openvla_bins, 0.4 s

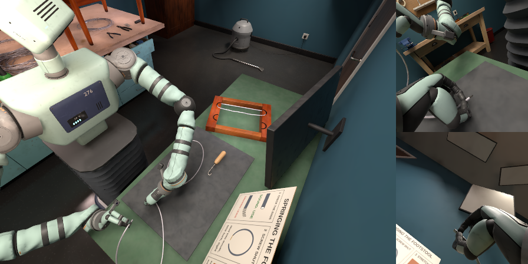R -207 283 574, 95 27 -17, 4 -64 -77, 0, tips 15 31 92, 16 42 92, 5 38 53. L -201 298 820, -25 47 85, 65 -57 51, 0, tips 15 -31 90, 16 -42 91, 6 -37 54. Base. Camera 834, 1 -65 -76

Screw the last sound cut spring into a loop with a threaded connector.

131 104 125 124 126 118 0 128 128 128 128 128 128 128 128 128 137 124 118 124 129 125 0 129 128 128 128 128 128 128 128 128 128 128 128
